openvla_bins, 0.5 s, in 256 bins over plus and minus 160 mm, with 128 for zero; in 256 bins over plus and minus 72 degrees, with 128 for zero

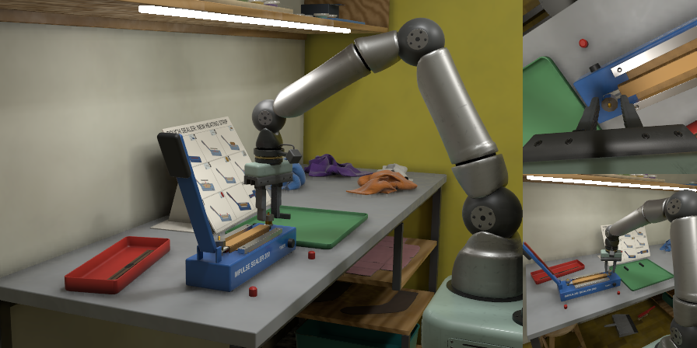R 16 92 1614, 0 99 17, -72 11 -68, 33. Camera 452, 1 -99 -17

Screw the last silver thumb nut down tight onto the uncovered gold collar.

128 128 128 128 115 126 0
